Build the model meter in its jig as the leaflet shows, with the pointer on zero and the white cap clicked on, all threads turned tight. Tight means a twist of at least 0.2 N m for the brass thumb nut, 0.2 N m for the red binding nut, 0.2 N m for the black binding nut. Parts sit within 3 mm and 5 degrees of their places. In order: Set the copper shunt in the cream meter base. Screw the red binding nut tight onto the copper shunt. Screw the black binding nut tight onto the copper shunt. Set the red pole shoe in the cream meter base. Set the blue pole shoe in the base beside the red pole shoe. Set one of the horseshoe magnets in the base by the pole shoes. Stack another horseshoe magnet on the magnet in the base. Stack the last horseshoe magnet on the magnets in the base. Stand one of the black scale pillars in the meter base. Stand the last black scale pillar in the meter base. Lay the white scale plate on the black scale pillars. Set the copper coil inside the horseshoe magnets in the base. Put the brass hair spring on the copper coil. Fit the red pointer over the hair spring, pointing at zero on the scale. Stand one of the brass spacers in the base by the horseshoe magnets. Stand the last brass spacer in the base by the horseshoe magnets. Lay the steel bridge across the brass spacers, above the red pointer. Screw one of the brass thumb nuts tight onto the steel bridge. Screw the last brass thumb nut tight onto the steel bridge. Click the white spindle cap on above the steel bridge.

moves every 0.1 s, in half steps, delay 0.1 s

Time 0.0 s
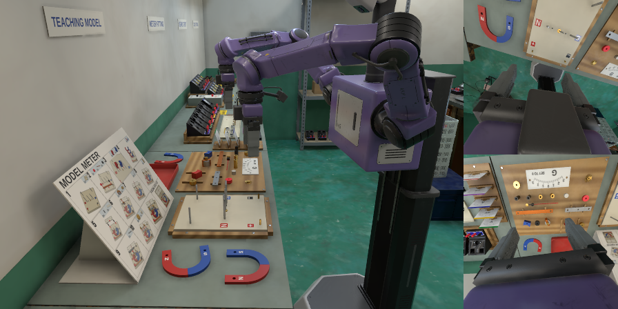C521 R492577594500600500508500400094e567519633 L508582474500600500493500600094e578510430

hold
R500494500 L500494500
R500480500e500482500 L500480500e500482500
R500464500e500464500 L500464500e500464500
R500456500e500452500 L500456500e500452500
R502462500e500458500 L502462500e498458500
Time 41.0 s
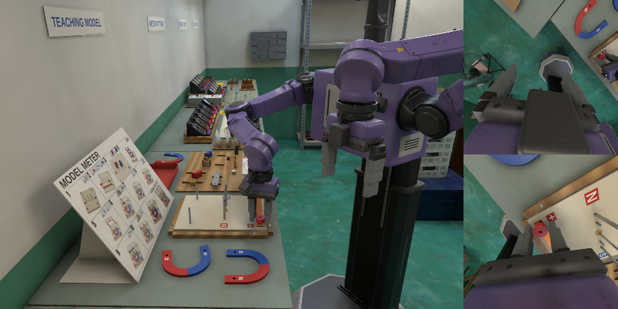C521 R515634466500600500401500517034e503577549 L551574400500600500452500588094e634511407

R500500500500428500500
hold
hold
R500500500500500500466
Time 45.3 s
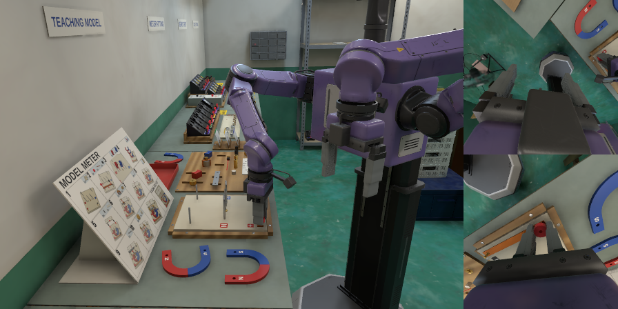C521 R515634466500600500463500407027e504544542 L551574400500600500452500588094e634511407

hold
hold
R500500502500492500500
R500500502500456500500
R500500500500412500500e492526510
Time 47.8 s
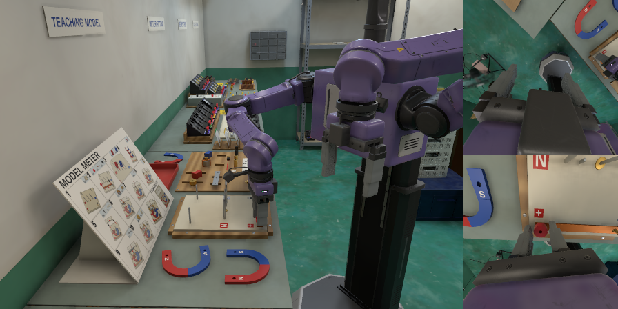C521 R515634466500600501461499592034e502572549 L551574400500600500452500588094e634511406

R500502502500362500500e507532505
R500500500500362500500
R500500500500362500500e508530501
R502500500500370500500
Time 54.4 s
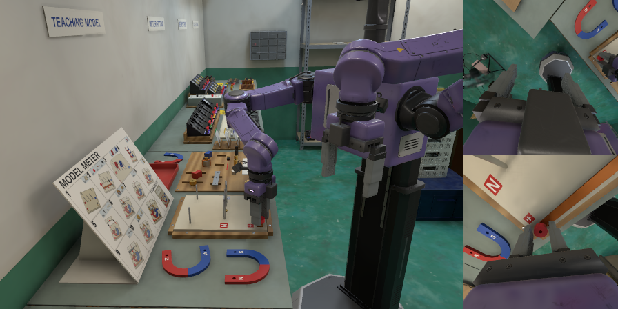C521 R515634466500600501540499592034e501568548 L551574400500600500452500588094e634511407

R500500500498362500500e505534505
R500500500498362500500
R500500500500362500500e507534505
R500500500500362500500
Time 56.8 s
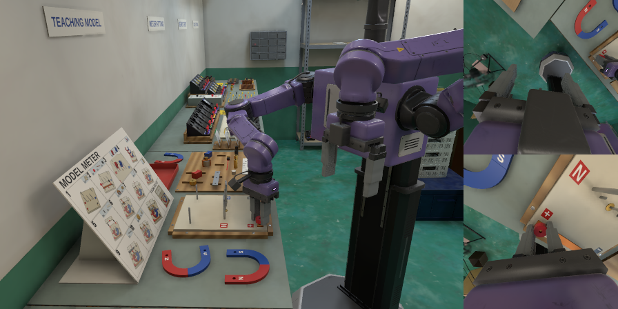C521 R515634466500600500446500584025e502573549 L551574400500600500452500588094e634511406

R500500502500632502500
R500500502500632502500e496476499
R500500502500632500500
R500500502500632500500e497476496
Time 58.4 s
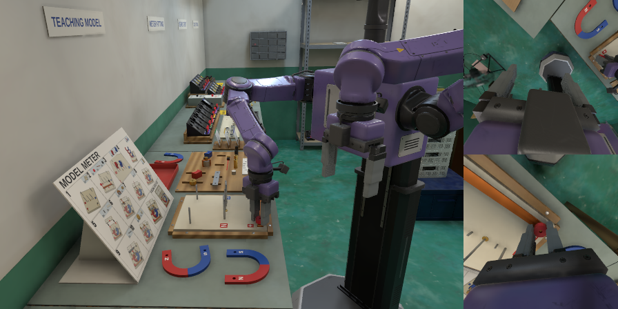C521 R515634466500600500558500419025e501553545 L551574400500600500452500588094e634511407

R500500502500634500500e508466486
R500500502500626500500
R500500500500590500500
hold
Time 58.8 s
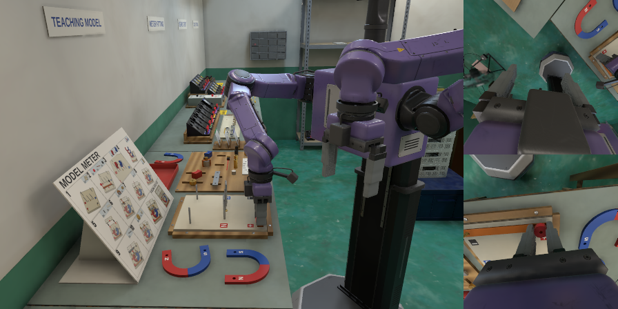C521 R515634466500600500491500400024e503547543 L551574400500600500452500588094e634511407

R498500500500518500500
hold
hold
hold
R500500500500522500500e500500500
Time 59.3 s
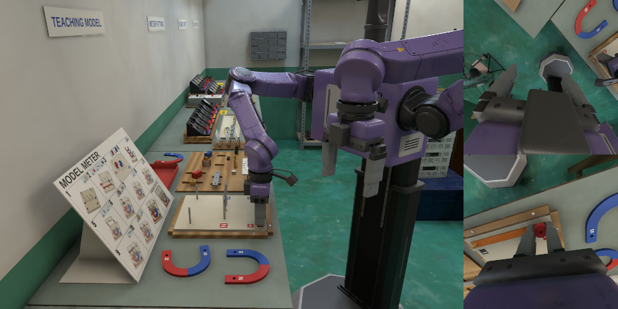C521 R515634466500600500484500401024e503546543 L551574400500600500452500588094e634511407

R500500500500538500500
R500500500500538500500
hold
hold
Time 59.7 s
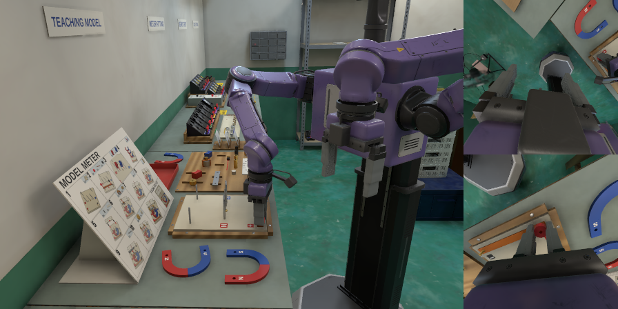C521 R515634466500600500469500405024e503546542 L551574400500600500452500588094e634511407

hold
hold
R500500500500504500510
hold
hold
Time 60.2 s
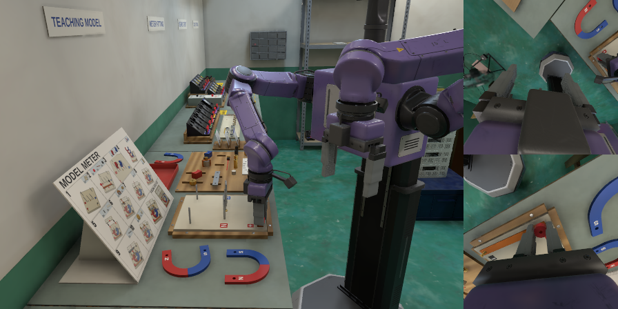C521 R515634466500600500467500405034e503545542 L551574400500600500452500588094e634511407

hold
hold
hold
R498478502
R497454509500498500500
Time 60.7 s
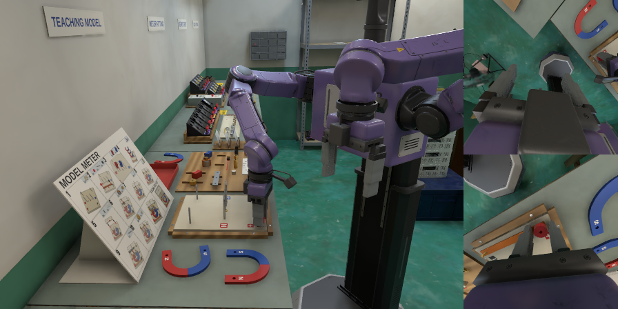C521 R515634466500600500466500406034e503545542 L551574400500600500452500588094e634511407

R488430533500488500500e490462547
R479422563500476500508e483460576
R468428595500466500500e477468610
R460440617500458500500e478480628
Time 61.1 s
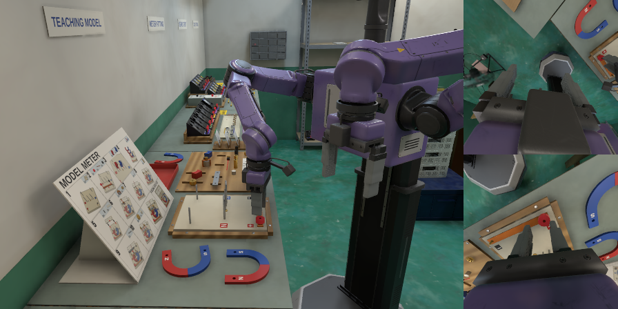C521 R513623472500600500474500403042e501538553 L551574400500600500452500588094e634511406

R456452628502454500500e485490639
R454458630502450500500e494498645
R455466632502450500500e505504641
R455476634502452500500e514518646
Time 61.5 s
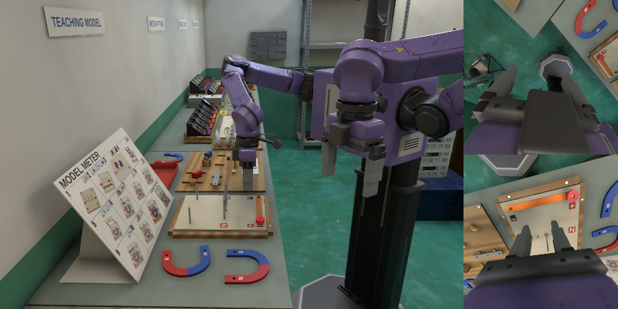C521 R505615493500600499500499400042e499537577 L551574400500600500452500588094e634511406

R454490636502452500500
R452504639502450500500
R452514639502450500500
R454520638502450500500e556548628
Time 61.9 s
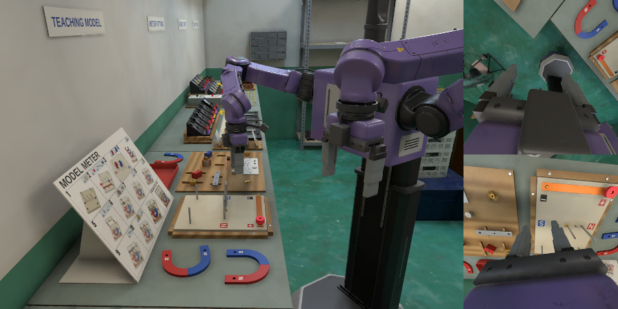C521 R497613515500600499528499404042e504543601 L551574400500600500452500588094e634511406

R454522636502450500500e565552620
R456522638502450500500
R454522638502450502500
R454520638502450502500
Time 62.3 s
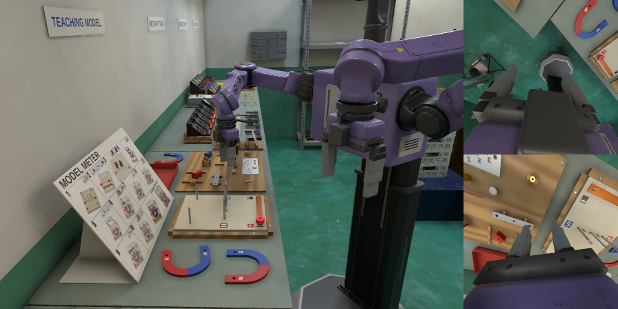C521 R489616538500600499554499416042e516551620 L551574400500600500452500588094e634511407

R454522638502450502500
R454522638502450500500
R454522636502450500500
R452520639502450500500
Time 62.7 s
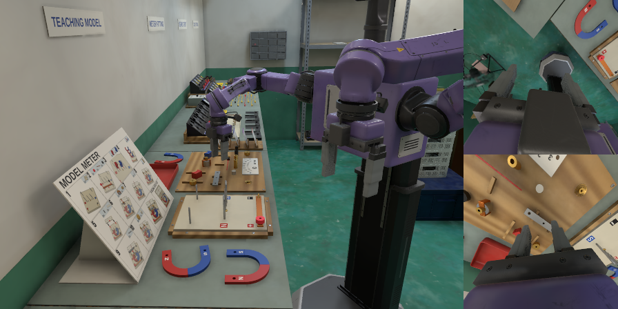C521 R481620561500600499576499435042e529558632 L551574400500600500452500588094e634511407

R452520639502450502500e563522535
R454520638502450502500
R454520636502450502500
R456522630502454500500
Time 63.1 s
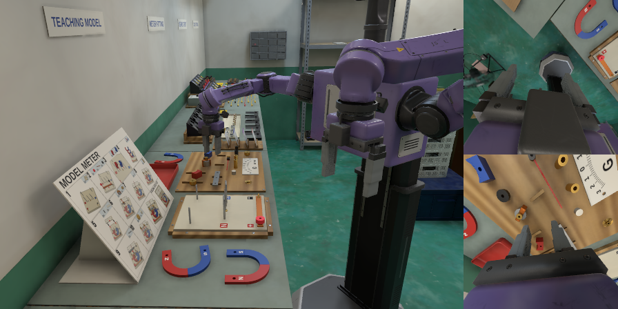C521 R473623583500600499592500460042e539562637 L551574401500600500452500588094e634511406

R464526604502462500500
R475530576502474500500
R485522541
R495512519500494502500
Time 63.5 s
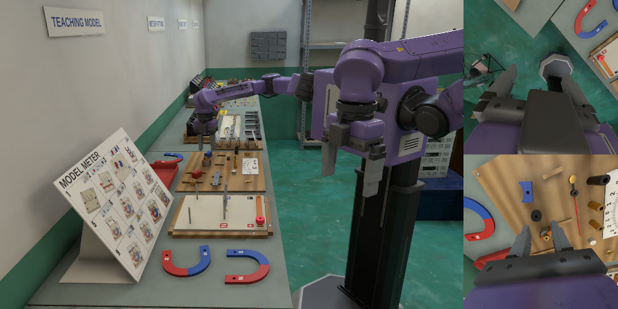C521 R468627600501600500598499480042e542564638 L551574401500600500452500588094e634511406

hold
hold
R500500500
hold
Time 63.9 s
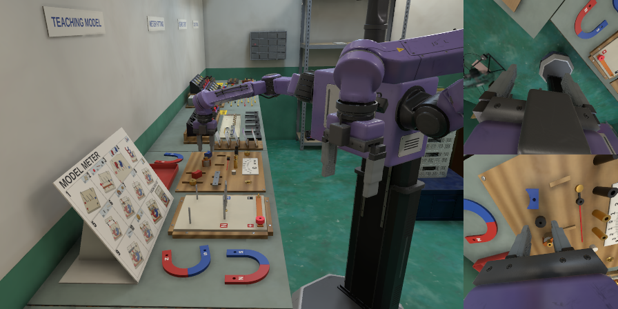C521 R467628602500600500598500481042e542564638 L551574400500600500452500588094e634511407

hold
R500502498500484500500
R500506498500464500500
R500510498500434500500
R498514500500416500500
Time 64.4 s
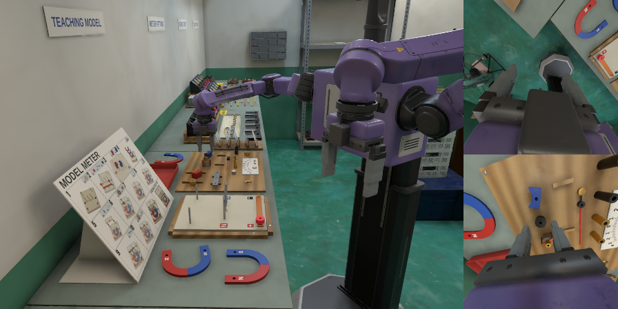C521 R467629601500600500600500499042e542564638 L551574400500600500452500588094e634511407

R500520500500412500500
R500524500500422500500
R500534498500448500500
R500542498
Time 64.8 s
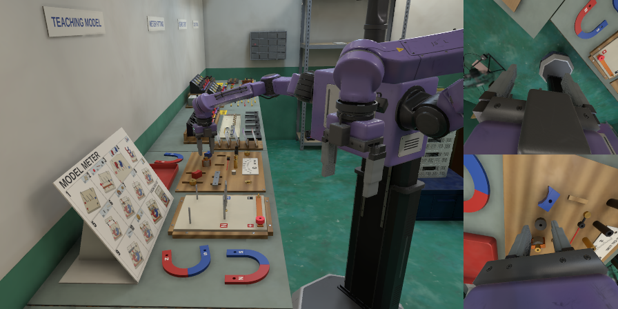C521 R467633601500600500590500543042e541564638 L551574400500600500452500588094e634511407

R500538500
R500524500
R500510500
R500504500500500502460
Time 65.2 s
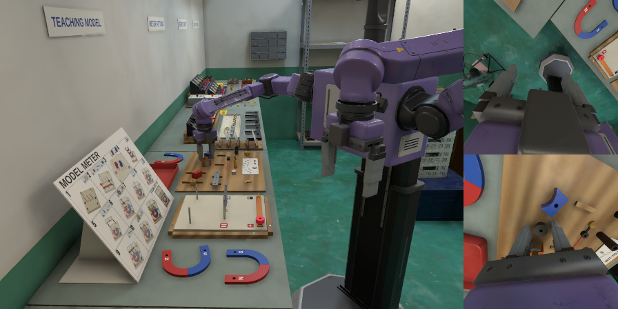C521 R467638601500600500589500546042e540564637 L551574400500600500452500588094e634511407

R500500500500500502460
R500500500500500500470
hold
R500500500
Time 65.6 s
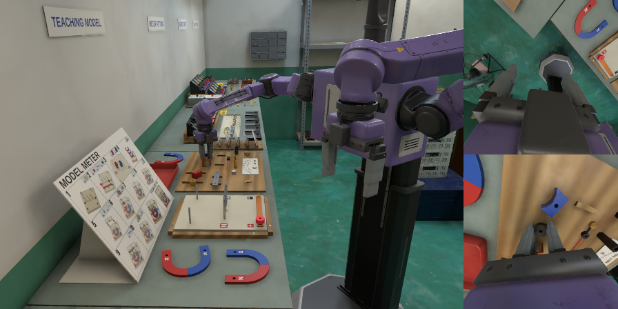C521 R467638601500600500589500546026e540564637 L551574400500600500452500588094e634511406

hold
hold
R500480500
R502458500
R504428491500496500500
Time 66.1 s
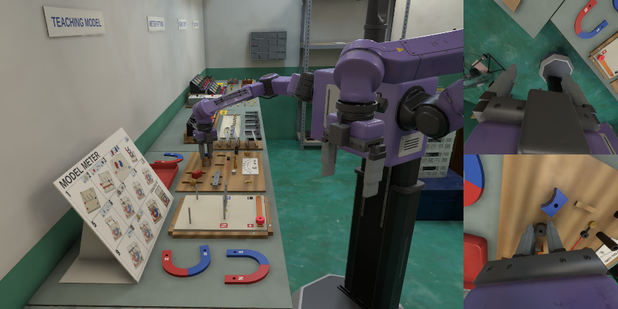C521 R467635601500600500589500546026e541564638 L551574400500600500452500588094e634511407

R514416475500486500500
R527432446500460500500
R542462417502434500500
R554488395502414500500
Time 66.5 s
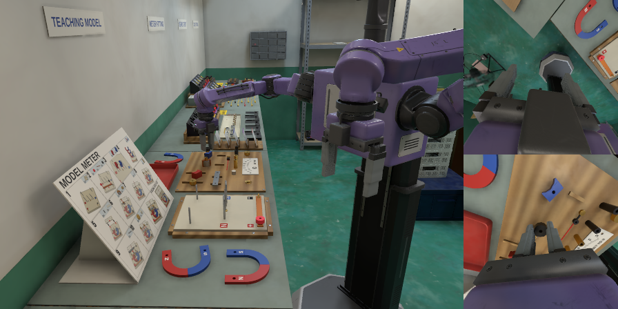C521 R471624594500600500579500562026e542564638 L551574401500600500452500588094e634511407

R558498384500406500500
R562502381500404498500
R563502379500404498500
R563502379500404498500
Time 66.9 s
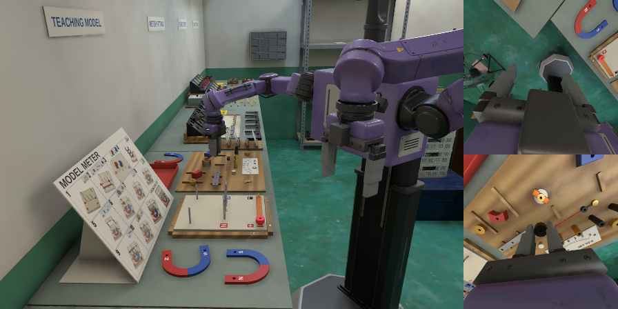C521 R481624574500600501534499594026e537562636 L551574401500600500452500588094e634511407

R563502379498404500500
R563502379498404500500
R563502379498404498500
R563502377498404498500
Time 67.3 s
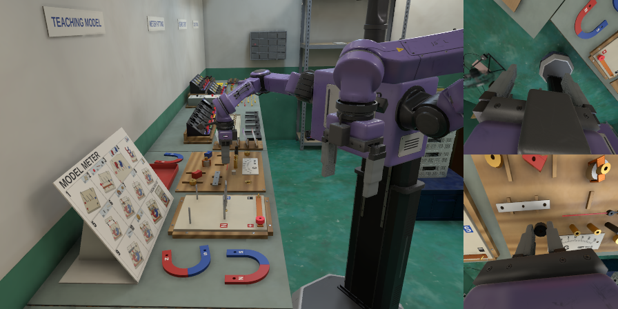C521 R492624554499600501479499598026e526557629 L551574401500600500452500588094e634511407

R561502377498404498500
R561502377498406500500
R561502377498404500500
R563502377498404500500e424468384
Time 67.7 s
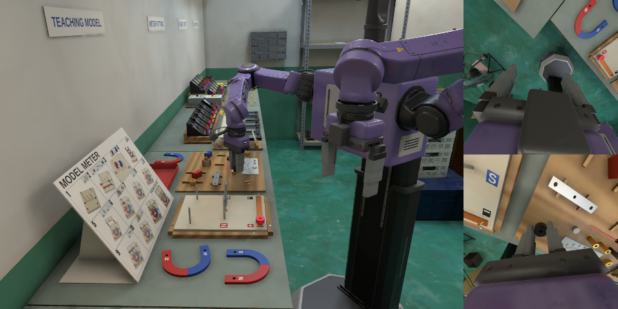C521 R502625534499600501430499572026e511549614 L551574400500600500452500588094e634511407

R563502377498404498500e432476374
R563502379500406498500e441488375
R559504386498412498500
R545514413498432498500
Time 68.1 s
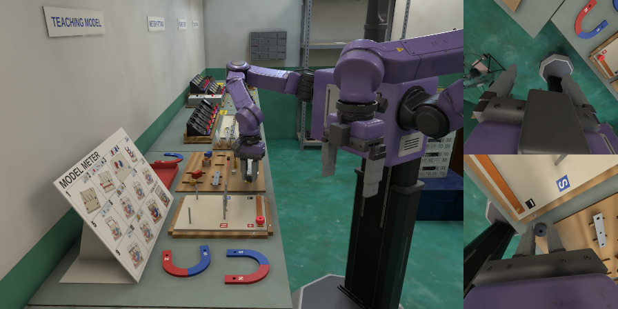C521 R512625514500600501403499524026e501545593 L551574400500600500452500588094e634511406

R530526442498456498500
R515524471498478500500
hold
R499504496
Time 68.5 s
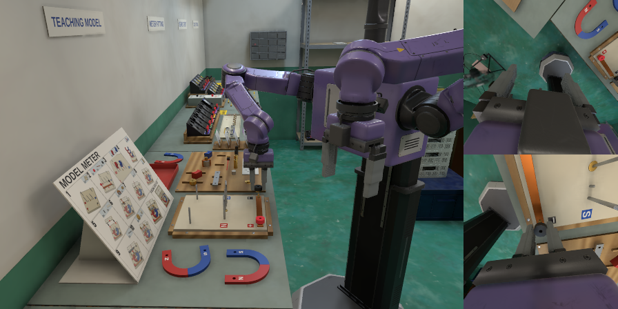C521 R516628506500600500400500504026e498547584 L551574400500600500452500588094e634511406

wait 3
R500500500
hold
hold
R502504500
R502510500
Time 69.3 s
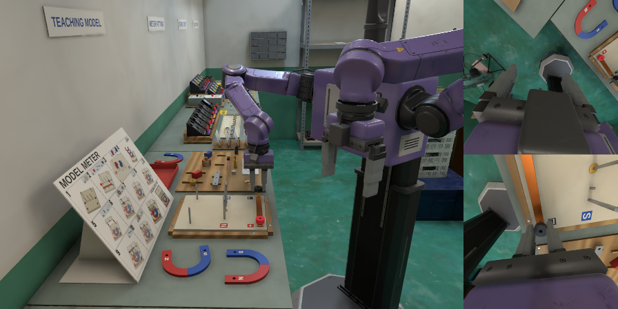C521 R516629506500600500400500504026e498547584 L551574400500600500452500588094e634511406

R502516500
R500516500
hold
hold
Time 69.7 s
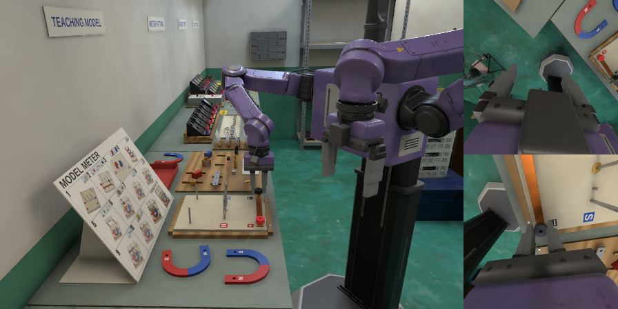C521 R517631506500600500400500504026e498548583 L551574400500600500452500588094e634511406

R500502500
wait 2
R500504500
R500506500
R500510500
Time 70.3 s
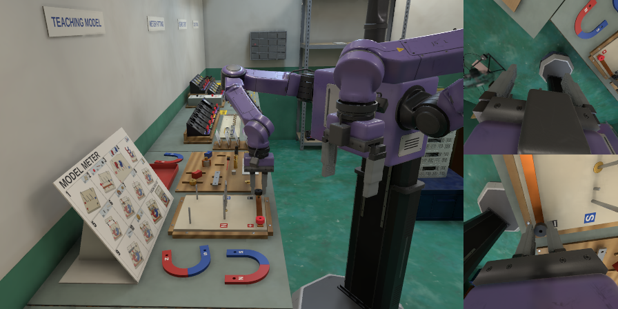C521 R517632506500600500400500504026e498548583 L551574400500600500452500588094e634511406

R500510500
hold
hold
hold
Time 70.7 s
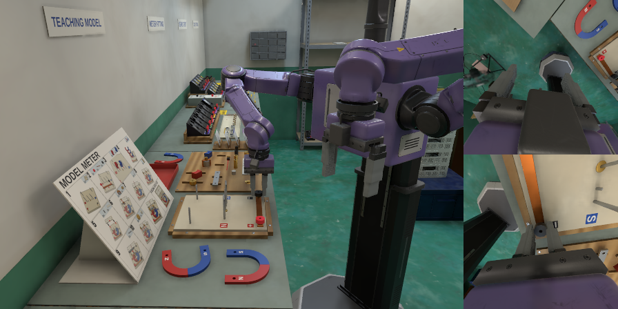C521 R517633506500600500400500504026e498549582 L551574401500600500452500588094e634511406

R500504500500544500500e500498500
R500504500500588500500
R500504500500624500500e501484492
R500504500500634500500
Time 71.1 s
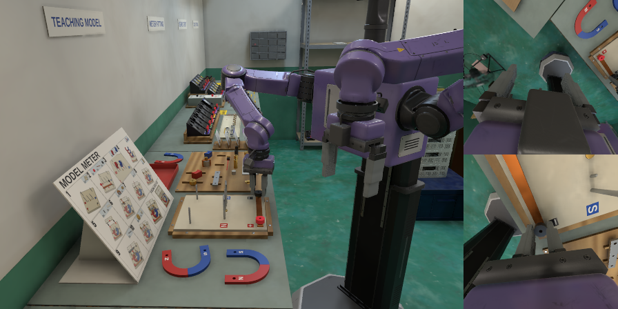C521 R517633506500600500409500541026e498547582 L551574401500600500452500588094e634511407

R500504500500636500500e501480494
R500504500500636500500
R500504500500636500500
R500504500500636500500e503474485
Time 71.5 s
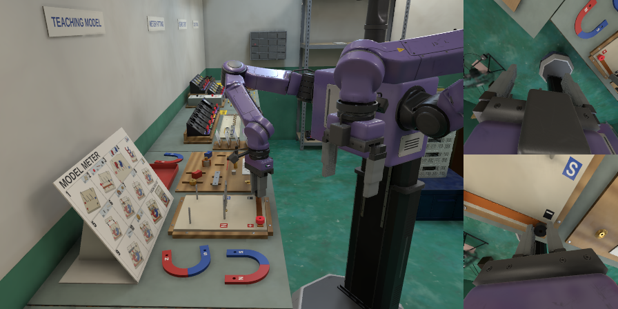C521 R517633506500600500465500594026e498543580 L551574401500600500452500588094e634511407

R500504500500636500500
R500504500500638500500e504476487
R500504500500638500500
R500504498500638500500e504478487
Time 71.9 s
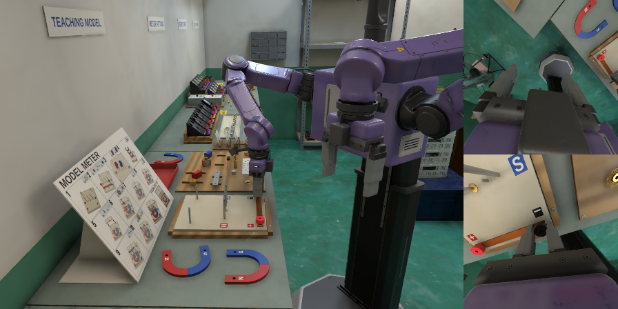C521 R517633506500600500542500591026e499538578 L551574401500600500452500588094e634511407

R500504498500636500500
R500504498500636500500
R500504498500636500500e509468480
R500504498500638500500
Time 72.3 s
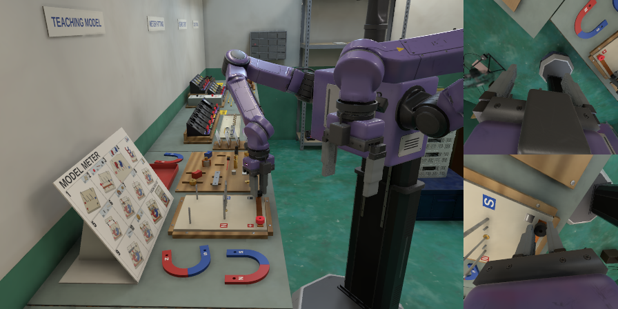C521 R517633506500600500594500535026e500533575 L551574401500600500452500588094e634511406

R500504498498638500500e511472480
R500504498500636500500
R500504498500636500500e512468477
R500504498500636500500
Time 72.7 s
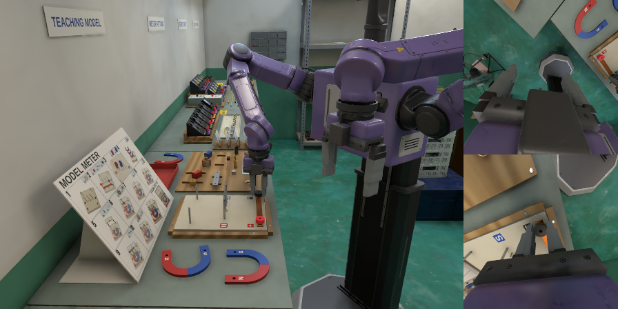C521 R517633506500600500591500458026e502528571 L551574401500600500452500588094e634511407

R500504498500638500500e517464472
R500504498500638500500
R500504498500638500500e523462467
R500504498500636500500
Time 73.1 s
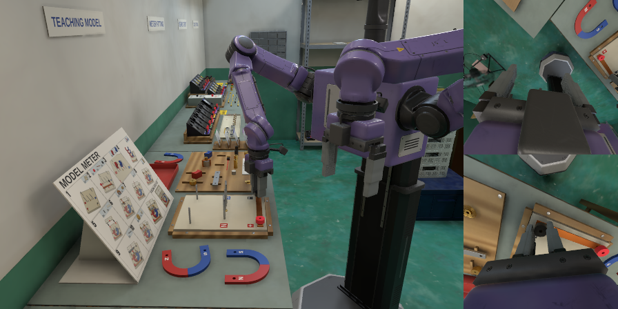C521 R517633506500600500534500406026e506521567 L551574401500600500452500588094e634511407

R500504498500636500500e527460460
R500504498500630500500
R500504498500594500500
Re513486483
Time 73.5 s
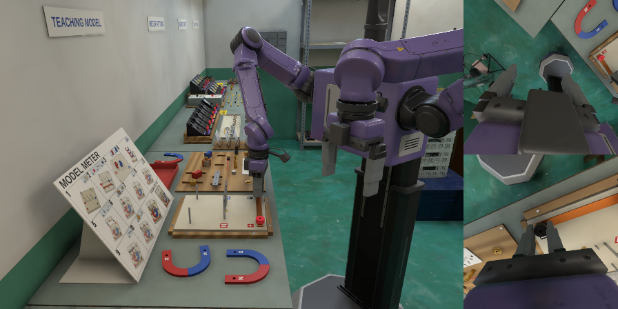C521 R517633506500600500462500407026e511514560 L551574401500600500452500588094e634511406

R500504498500518500500
hold
hold
hold
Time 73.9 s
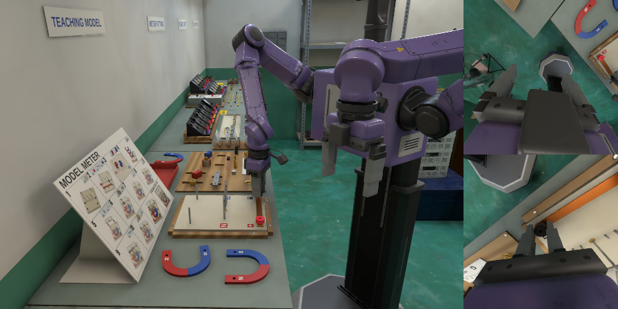C521 R517633506500600500455500411026e511514560 L551574401500600500452500588094e634511407

R500504498500500500510
R500504498500500500508
hold
hold
R500498502500476500500
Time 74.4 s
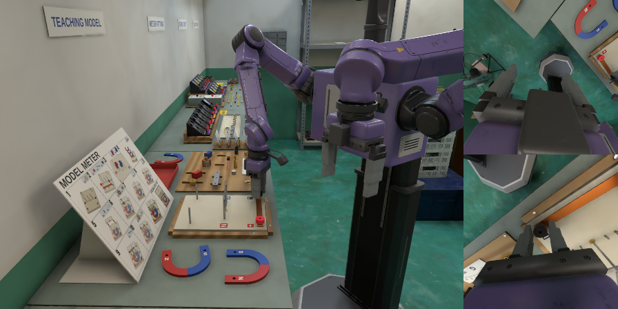C521 R516634506500600500455500411034e511514559 L551574400500600500452500588094e634511407

R500498502500434500500e480522526
R500500502500394500500
R500502500500372500500e465544543
R500500500500364500500
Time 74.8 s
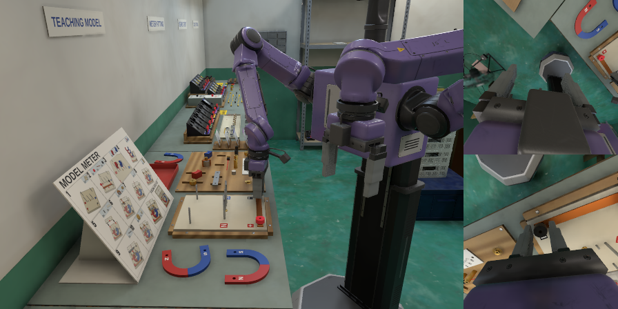C521 R517633506500600500493500400034e508519564 L551574400500600500452500588094e634511407

R500500500500362500500e472544538
R500500500500362500500
R500500500500362500500e479542530
R500500500500362500500
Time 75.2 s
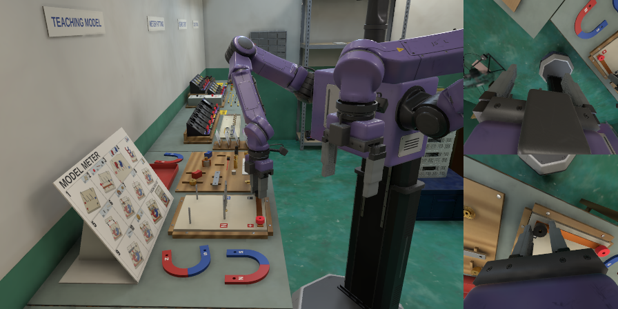C521 R517633506500600500567500426034e503526570 L551574400500600500452500588094e634511407

R498500500500362500500e483542528
R500500500500362500500
R500500500500362500500e486540525
R500500500500362500500
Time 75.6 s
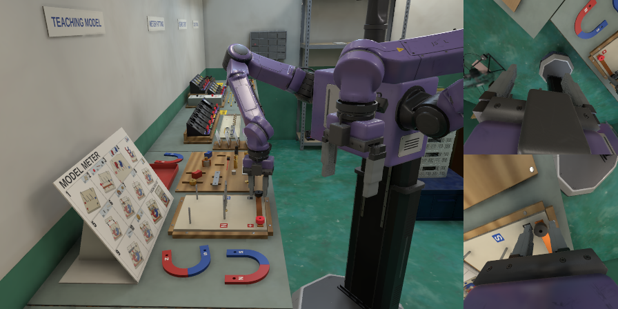C521 R517633506500600500600500497034e501532574 L551574400500600500452500588094e634511407

R500500500500364500500e489536520
R500500500500364500500
R500500500500362500500
R500500500500362500500e493530518
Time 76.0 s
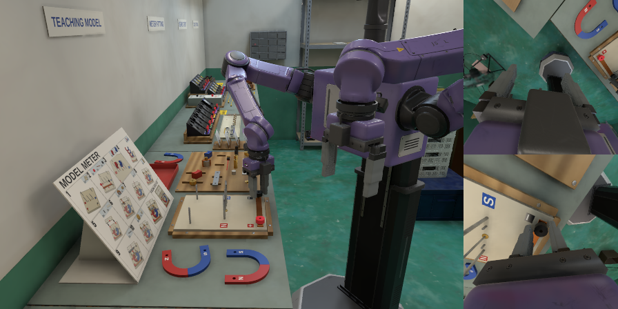C521 R517633506500600500572500570034e499537577 L551574400500600500452500588094e634511406

R500500500500362500500
R500502500498362500500
R500502500498362500500e496530513
R500500502500362500500
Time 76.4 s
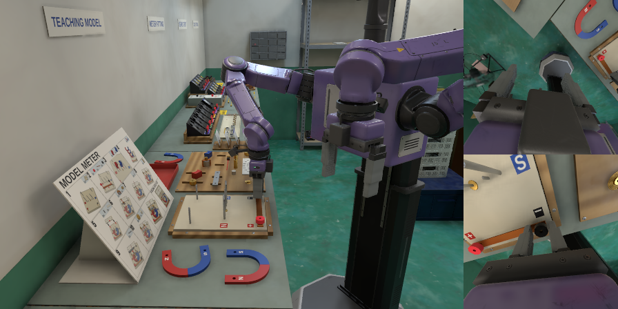C521 R516633506500600500499500600034e498542579 L551574400500600500452500588094e634511406

R500500502500362500500e497530515
R500500500500362500500
R500500500500362500500e498530511
R500500500500362500500
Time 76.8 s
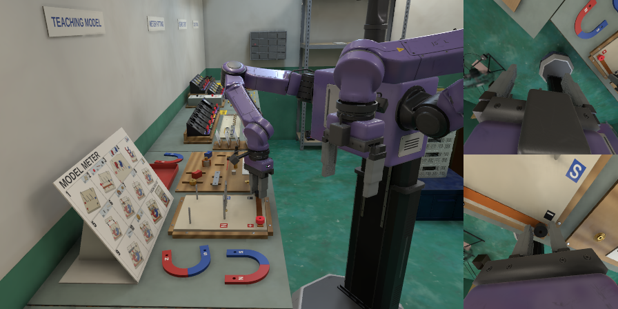C521 R517634506500600500427500569034e498547581 L551574400500600500452500588094e634511406

R500500500500362500500
R500500500500386500500e498520513
R500500500500430500500
R500500500500470500500
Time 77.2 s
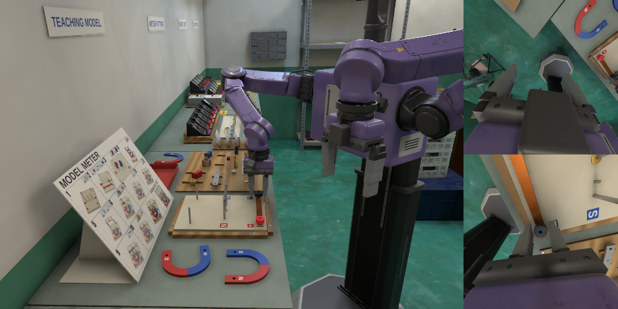C521 R516633506500600500400500501034e498550583 L551574400500600500452500588094e634511407

hold
R500500500500498500466
hold
hold
